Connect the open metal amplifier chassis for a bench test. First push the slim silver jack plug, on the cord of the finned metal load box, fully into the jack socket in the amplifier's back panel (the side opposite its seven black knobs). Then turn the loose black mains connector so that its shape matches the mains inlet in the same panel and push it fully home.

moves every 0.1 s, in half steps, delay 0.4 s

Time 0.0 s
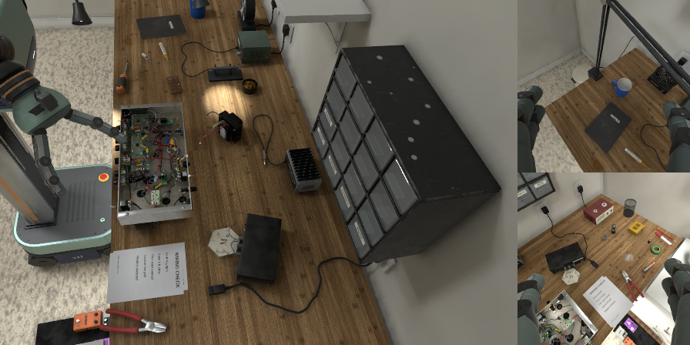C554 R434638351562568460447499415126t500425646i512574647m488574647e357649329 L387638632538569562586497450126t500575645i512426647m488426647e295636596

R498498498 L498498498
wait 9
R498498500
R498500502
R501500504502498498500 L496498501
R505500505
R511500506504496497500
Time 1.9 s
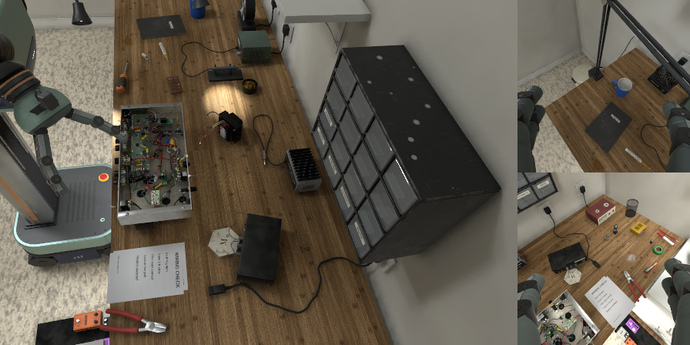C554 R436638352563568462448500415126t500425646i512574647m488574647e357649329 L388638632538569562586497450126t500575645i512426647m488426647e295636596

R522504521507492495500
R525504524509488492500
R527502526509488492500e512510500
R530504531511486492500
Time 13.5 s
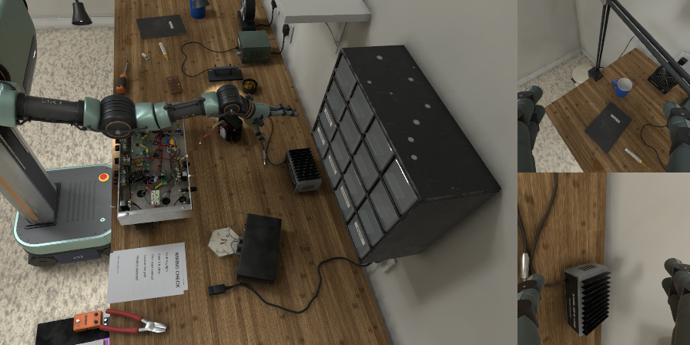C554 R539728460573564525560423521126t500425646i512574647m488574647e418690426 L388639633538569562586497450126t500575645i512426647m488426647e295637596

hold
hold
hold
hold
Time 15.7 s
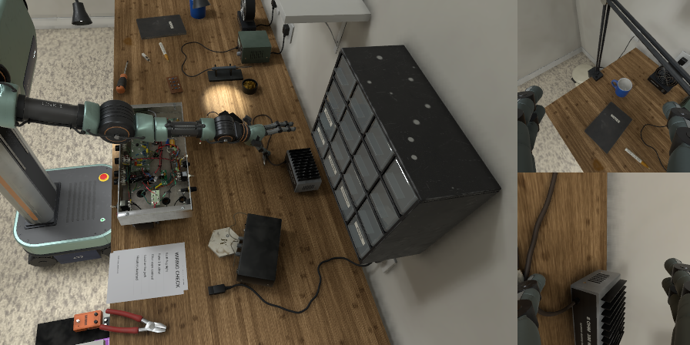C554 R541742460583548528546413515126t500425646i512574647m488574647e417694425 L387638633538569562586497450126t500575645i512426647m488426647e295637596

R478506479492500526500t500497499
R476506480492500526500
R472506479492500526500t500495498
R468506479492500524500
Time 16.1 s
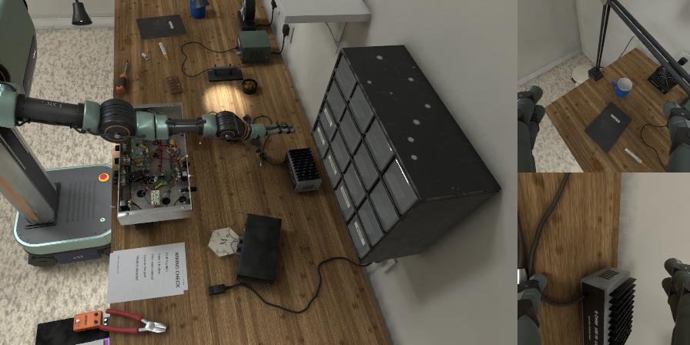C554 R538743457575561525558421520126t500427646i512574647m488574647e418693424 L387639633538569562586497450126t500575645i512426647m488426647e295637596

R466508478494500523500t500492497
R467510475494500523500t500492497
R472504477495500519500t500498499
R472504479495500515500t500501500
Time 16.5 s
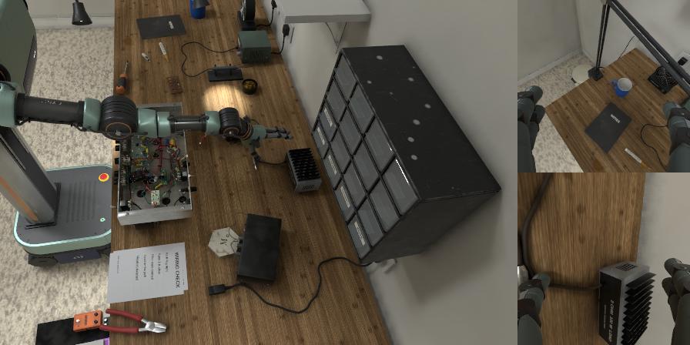C554 R534745453564574522570433524126t500429647i512574647m488574647e419689424 L388639633538569562586497450126t500575645i512426647m488426647e295637596

R472502479t500502501
R475498482t500502501
R479498485
R486496490
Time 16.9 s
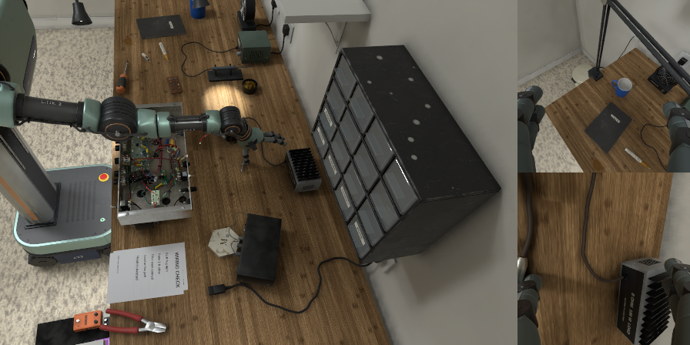C554 R528748449553583518579444527126t500423645i512574647m488574647e419691422 L387639633538569562586497450126t500575645i512426647m488426647e295637596

R495488495
R500478500t500504500i500496500m500496500
R502460500t500512500i500488500m500488500
R496456499500502502500
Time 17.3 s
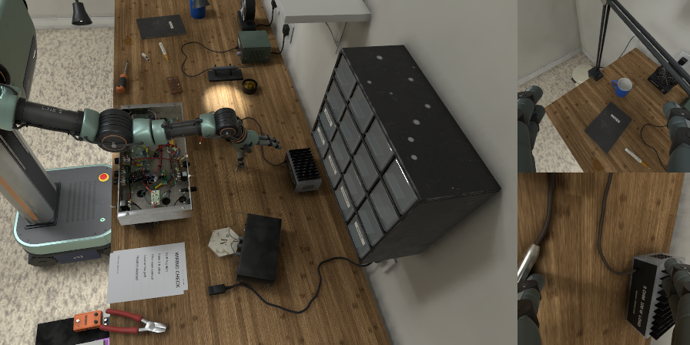C554 R524747446552583518579445527126t500425646i512574647m488574647e415700420 L387638633538569562586497450126t500575645i512426647m488426647e295637596

R479474494504514510500t500510499i500489499m500489499
R460502491507528519500t500507499i500489499m500489499
R443522488510538525500t500506500i500489500m500489500
R439522486510542525500t500506500i500488500m500488500
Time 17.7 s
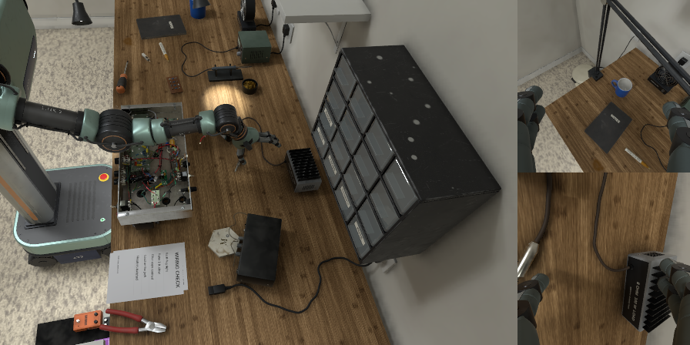C554 R524741446552584518579445527112t500435646i512564647m488564647e416699420 L387639633538569562586497450126t500575645i512426647m488426647e295637596

R438520484508542523500t500506500i500487497m500487497
R447516485505538519500t500507500i500488494m500488494
R466508490504524513500t500508500i500487488m500487488
Rt500509500i500488487m500488487
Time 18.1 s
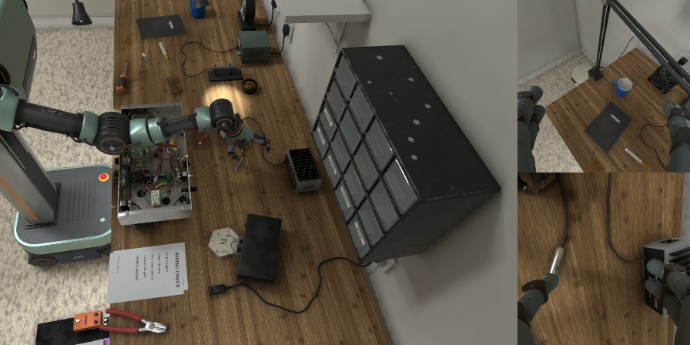C554 R514744444542590512590457503092t500442646i512551647m488551647e412705421 L387639633538569562586497450126t500575645i512426647m488426647e295637596

Rt500509496i500489490m500489490
Rt500510492i500490495m500490495
Rt500510488i500492498m500492498
Rt500512487
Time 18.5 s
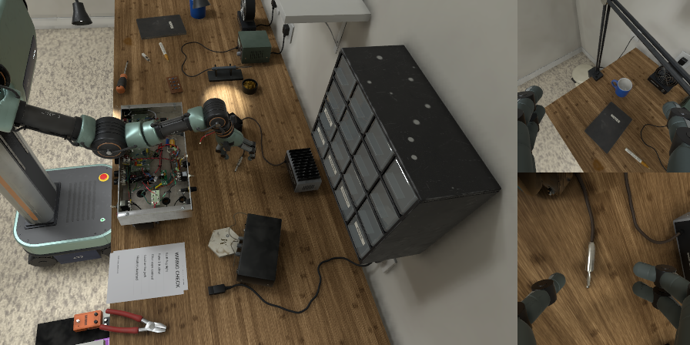C554 R507746442535593508593466485066t500451646i512534636m488534636e410708421 L387638633538569562586497450126t500575645i512426647m488426647e295637596

Rt500510491
Rt500508495
R500500498t500506499i500499500m500499500
Rt500506500
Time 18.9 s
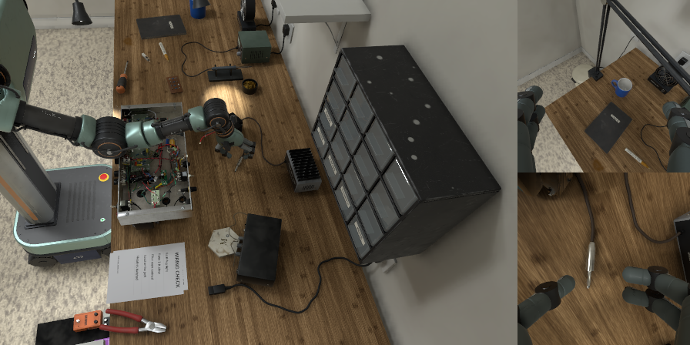C554 R507746442535593508593466486042t500465634i512524631m488524631e410708421 L387638633538569562586497450126t500575645i512426647m488426647e295637596

R500500498
hold
hold
hold
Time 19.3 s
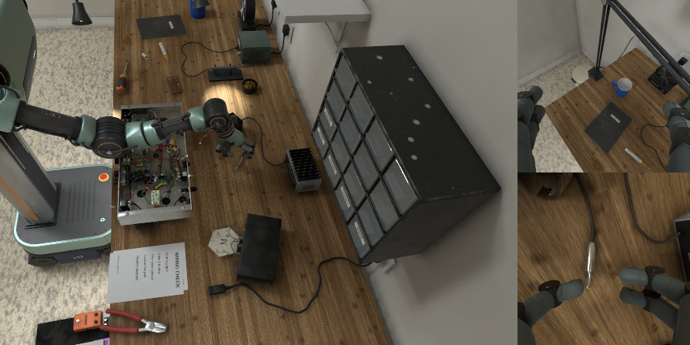C554 R507746442535593508593466486032t500474630i512523631m488523631e410708421 L387638633538569562586497450126t500575645i512426647m488426647e295637596

R506510509503514504500
R510524521506530509500
R509534531506540511500
R506536532506540511500
R500536522503528508500
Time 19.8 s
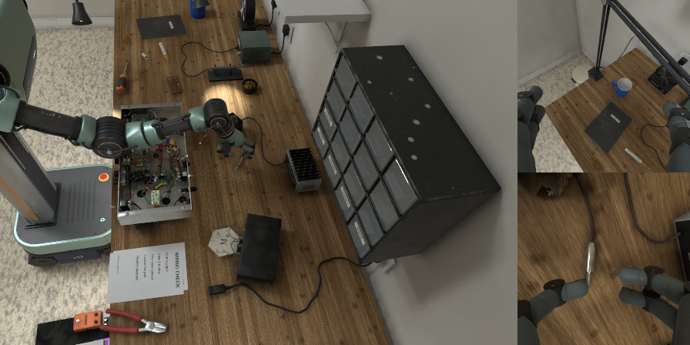C554 R507747442535593508593466485029t500476630i512523631m488523631e411707422 L387638633538569562586497450126t500575645i512426647m488426647e295637596

R498534511503514504500
R496536501500506500500
R497532496500502500500
R498520498
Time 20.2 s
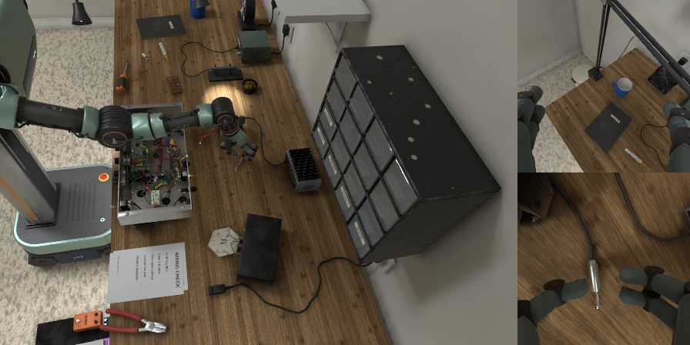C554 R509754448529596503588475460029t500476630i512523631m488523631e415697427 L388639633538569562586497450126t500575645i512426647m488426647e295637596

Rt500502500i500496500m500496500
Rt500503500i500495500m500495500
R497506496t500503500i500495500m500495500
Rt500504500i500495500m500495500
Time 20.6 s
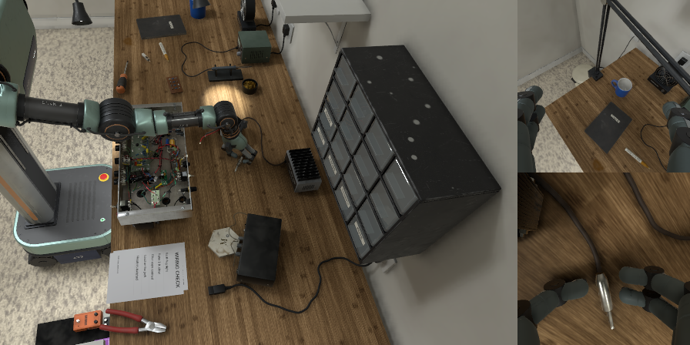C554 R509761449528596502586476456029t500476629i512523631m488523631e417693427 L387638633538569562586497450126t500575645i512426647m488426647e295637596

Rt500504500i500495500m500495500
Rt500504500i500495500m500495500
Rt500504500i500495500m500495500
Rt500504500i500495500m500495500
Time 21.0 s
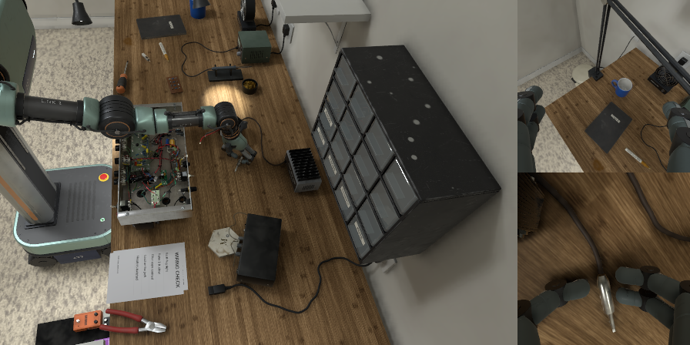C554 R509761449527596502587476456023t500478629i512518631m488518631e417693427 L387639633538569562586497450126t500575645i512426647m488426647e295637596

Rt500504500i500495500m500501500
Rt500504500i500495500m500502500
Rt500499500i500495500m500502500
R497502496i500495500
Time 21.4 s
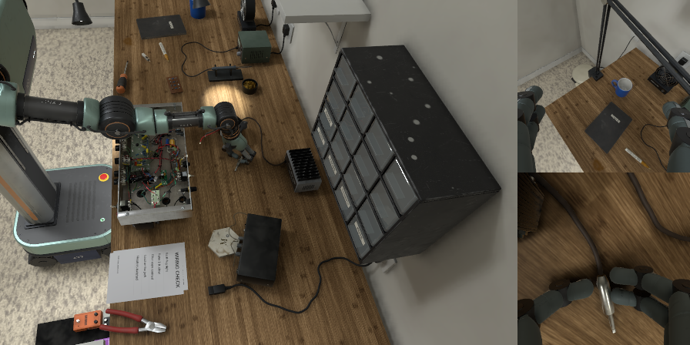C554 R509761449528596502587476456013t500482629i512513631m488513631e417693427 L387639633538569562586497450126t500575645i512426647m488426647e295637596

Rt500501499i500499498m500498499
Rt500504499i500498498m500496499
Rt500506498i500498497m500495498
Ri500497498
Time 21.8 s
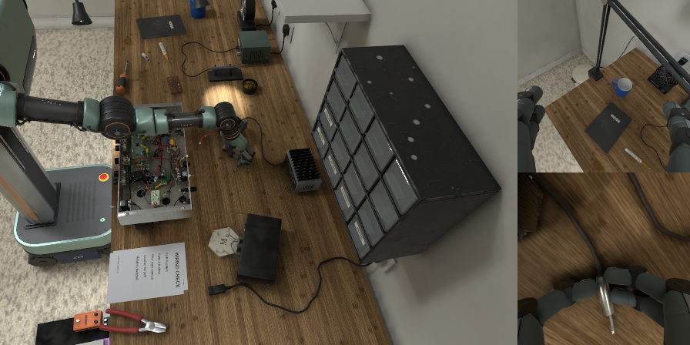C554 R509761449528596502586476456009t500484629i512508631m488514631e417693427 L387638633538569562586497450126t500575645i512426647m488426647e295637596

Rt500506498i500495498
hold
hold
R497492496t500511494i500490494m500492496
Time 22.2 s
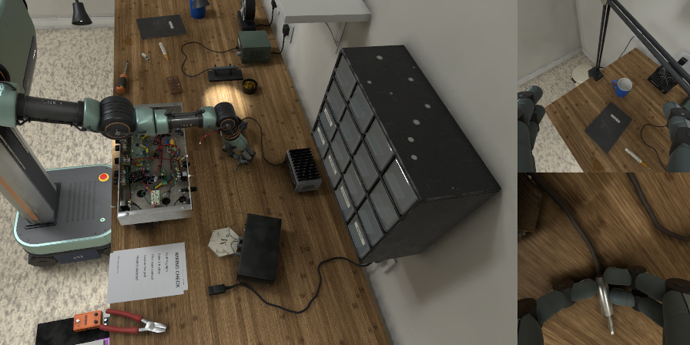C554 R509761449528596502586476456008t500485629i512509630m488512630e417693427 L387638633538569562586497450126t500575645i512426647m488426647e295637596

R497482496t500518488i500484490m500486492
R497470496t500522483i500480486m500482489
R495466497m500485490
R495474497t500523482i500478484m500483490
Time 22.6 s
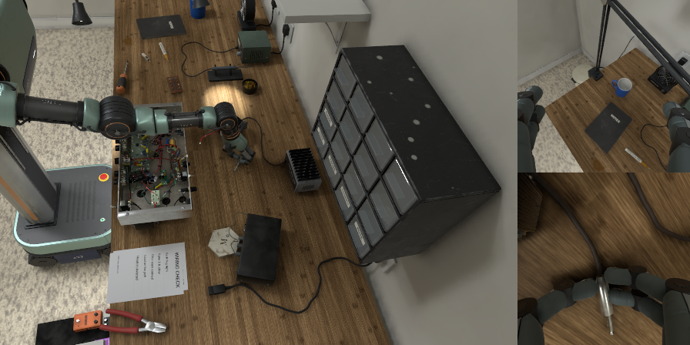C554 R509761449528596502586476456008t500485629i512509631m488512630e417694427 L387638633538569562586497450126t500575645i512426647m488426647e295637596

R498486498
hold
Ri500477483
L497496496
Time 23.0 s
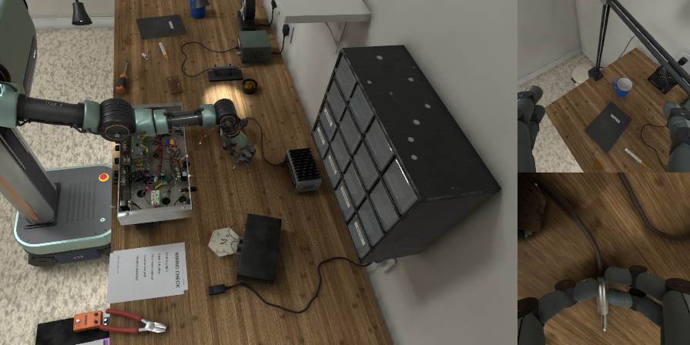C554 R509756449528596502586476456006t500486629i512509632m488510630e416696427 L387638633538569562586497450126t500575645i512426647m488426647e295637596

R498490498 L497490496e499486496
R497476496e500480500 L497476496e500474498
R497460496e500464500 L497462496e500460498
R497448496e500456500 L498450498e497442492
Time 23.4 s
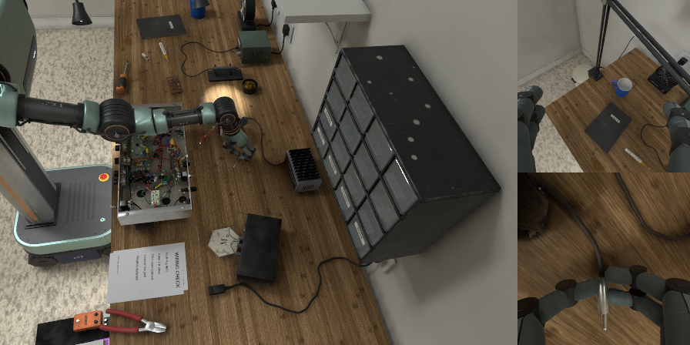C554 R509756449528596502587476456006t500487630i512510632m488510630e416696427 L387638633538569562586497450126t500575645i512426647m488426647e295637596

R498446498e502454500 L498444498e496434489
R498446498e500454500 L497444496e496436490
R495452497e500454500 L497452496e500450498
R497456496e502454500 L498458498e502460502
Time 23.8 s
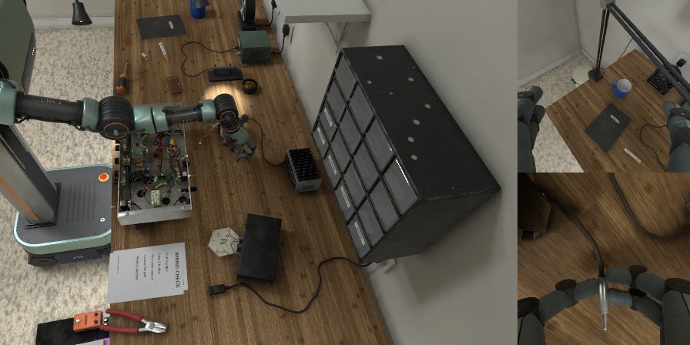C554 R509750449528596502586476456006t500487630i512510632m488510630e416690427 L387633633538569562586497450126t500575645i512426647m488426647e294629595

R498456498e502454500 L498458498e502460502
R498456498e502454500 L497456496e502456500
R497452496e502454500 L497452496e500452498
R497456496e502454500 L495454495e502456502
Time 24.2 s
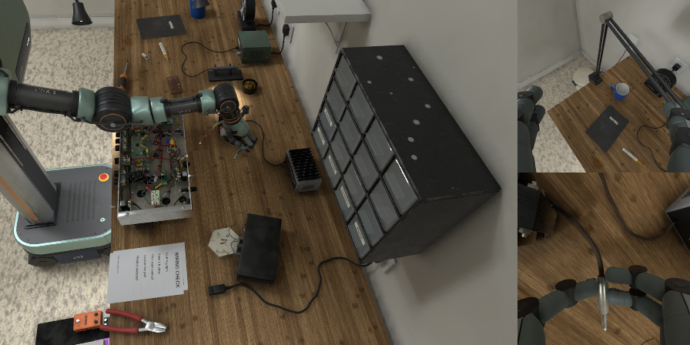C554 R509740449528596502587476456006t500487630i512509632m488510630e416681427 L387623633538569562586497450126t500575645i512426647m488426647e294618594

R497458496e502454500 L495458497e503464506
R498468498e502452500 L497470496e509484515
Re502468500 L500484498e508492509
Ri500477482m500483490 Le505498503
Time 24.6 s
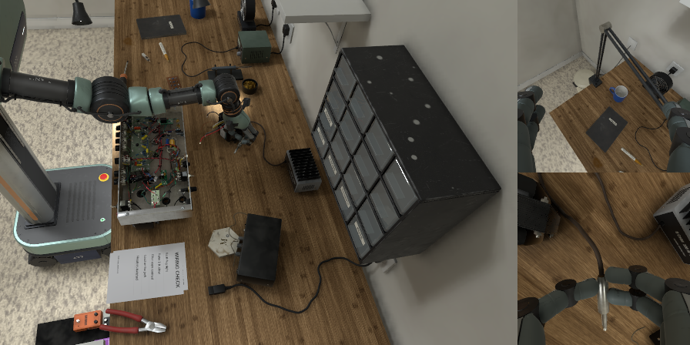C554 R509731449528596502587476456006t500487630i512509632m488510630e416673427 L388614633538569562586497450126t500575645i512426647m488426647e294609594

hold
R497494496
hold
hold
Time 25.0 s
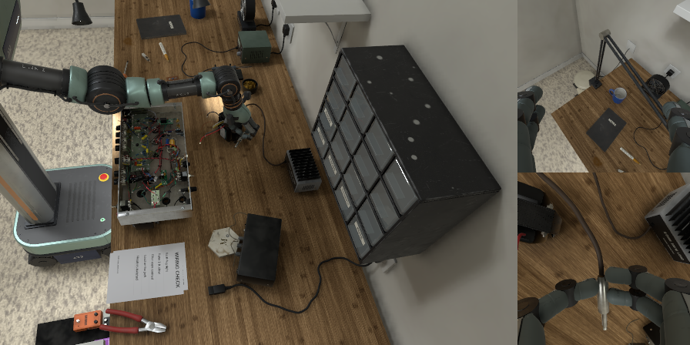C554 R509726449528596502586476456006t500487630i512509632m488510630e416667427 L388609633539569562586497450126t500575645i512426647m488426647e295607596

hold
hold
R490506488506516501500
R480514477513534502500i500477481
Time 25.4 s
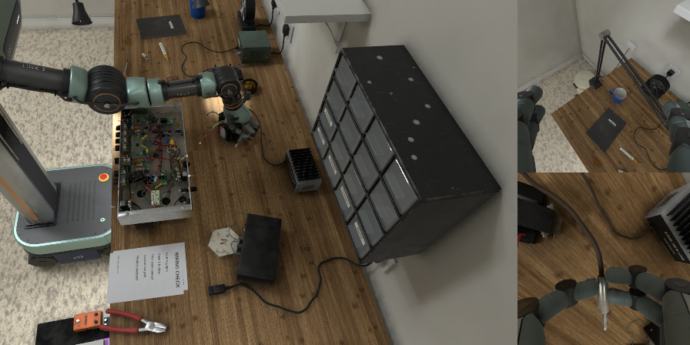C554 R509726449528596502586476456006t500487630i512509632m488510631e416667427 L388609633538569562586497450126t500575645i512426647m488426647e295607596

R465522463519550503500
R456522459525558506500
R445524455528562511500
R439520456530562519500
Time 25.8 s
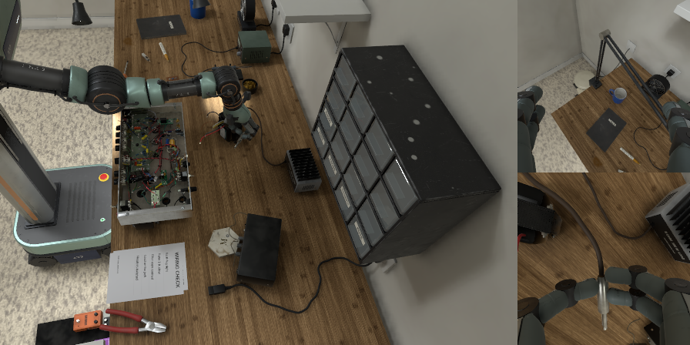C554 R508727448528596502583477449006t500487630i512509632m488510631e414671426 L388609633538569562586497450126t500575645i512426647m488426647e295607596

R438514458533556527500
R438510460534550533500
R445502467530540531500
R455498473523532526500
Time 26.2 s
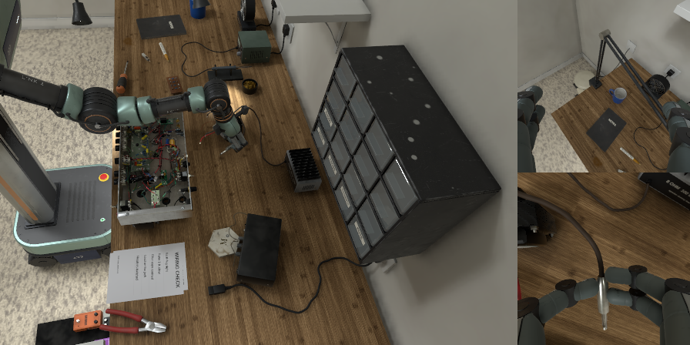C554 R499732440524597508556493418006t500487630i512509632m488510631e406685418 L388609633538569562586497450126t500575645i512426647m488426647e295607596

R473496486513518516500
R489496494 L496498499
R498498498502500502500i500476480m500484490
hold
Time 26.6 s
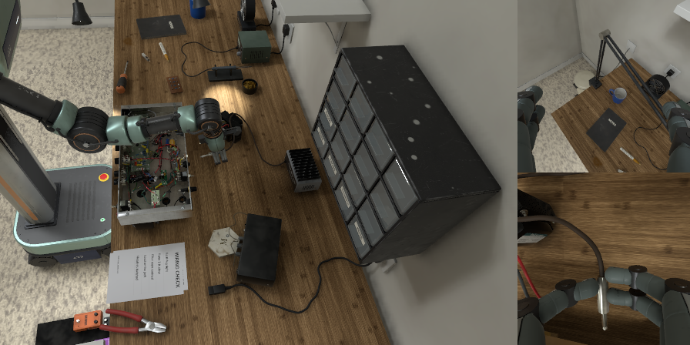C554 R487734433509597524525521405006t500487630i512509632m488510631e403689407 L388609633538569562586497450126t500575645i512426647m488426647e295607596

hold
R495498497499498504500
R491498495497496509500
R489498496498496511500
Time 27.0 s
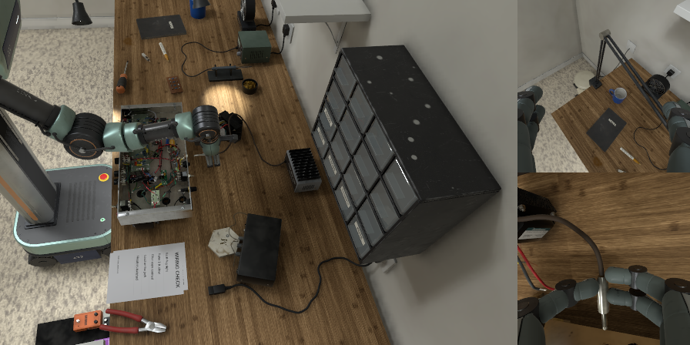C554 R485734432505596528518526405006t500487630i512509632m488510631e403689406 L387609633538569562586497450126t500575645i512426647m488426647e295607596

R487498494498496511500
R483498495499498508500
R481498493
R478500492513500502500
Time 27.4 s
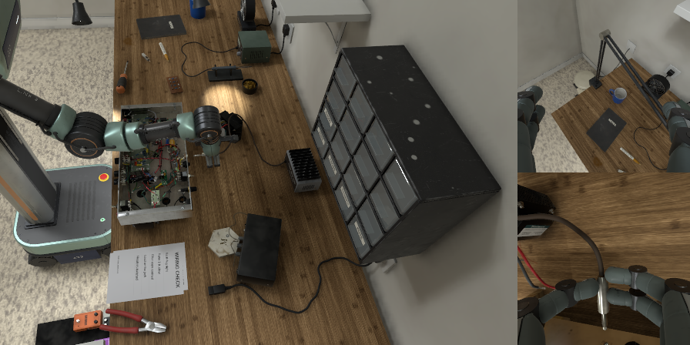C554 R484734432501596527519526405006t500487630i512509632m488510631e405688407 L387609633538569562586497450126t500575645i512426647m488426647e295607596

R474500490525500504500
R472500491536500508500
R472500491536500508500
R476500492507500503500
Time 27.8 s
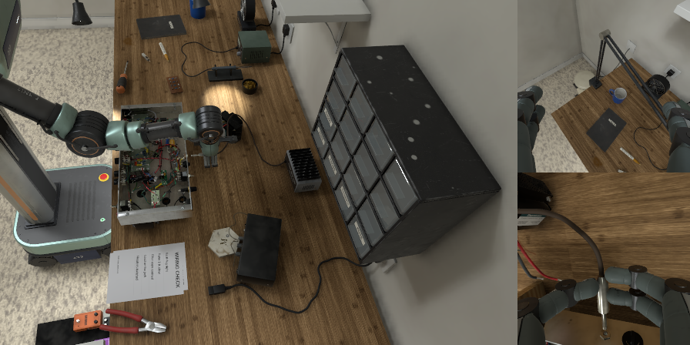C554 R480734431496596527519527406006t500487630i512509632m488510631e403689405 L388609633538569562586497450126t500575645i512426647m488426647e295607596

R483498497468500493500
R486498502445498489500i500476479m500485491
R486498502439500488500
R486498500441500490500
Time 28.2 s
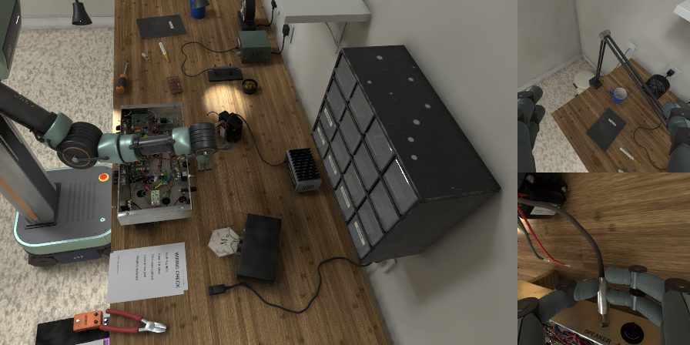C554 R476734430493588547517548414006t500487630i512509632m488510630e400691397 L388609633538569562586497450126t500575645i512426647m488426647e295607596

R484498499448500491500
R483500497486500498500
R483502493528500507500
R486502488553500511500
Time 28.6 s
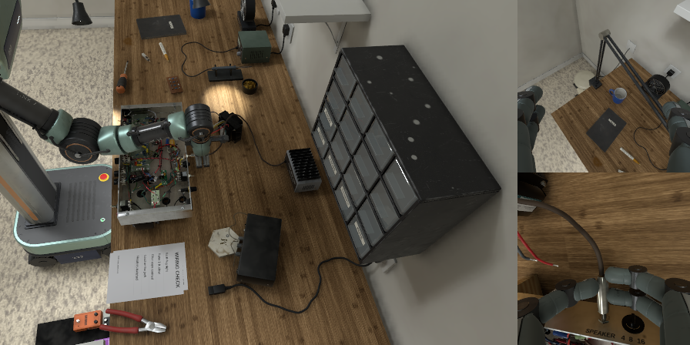C554 R475734430500599514520513403006t500487630i512509632m488510631e398694411 L388609633538569562586497450126t500575645i512426647m488426647e295607596

R488502488557500512500
R488502490559500514500
R490502492551500511500
R489500494513500504500
